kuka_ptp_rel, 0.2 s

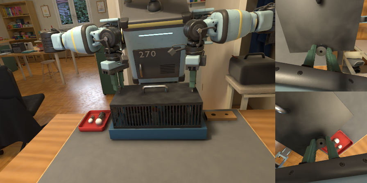R joints 120 44 -89 123 95 -91 -155, 410 -165 404, 0 1 -100, 81 -59 0, 25. L joints 124 41 -93 121 96 -89 155, 411 148 405, 0 0 -100, -96 28 0, 26. Torso joints 413. Base. Camera 1102 21 691, -90 -14 -41, -11 99 -9

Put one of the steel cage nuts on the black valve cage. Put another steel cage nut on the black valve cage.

R: PTP_REL {A1 -0.98, A2 -0.05, A3 -0.50, A4 -0.05, A5 -1.21, A6 0.60, A7 -0.05}
R: GRIP(0.0)
L: PTP_REL {A1 -0.92, A2 0.04, A3 -0.56, A4 0.04, A5 -1.18, A6 0.62, A7 -0.02}
L: GRIP(0.0)
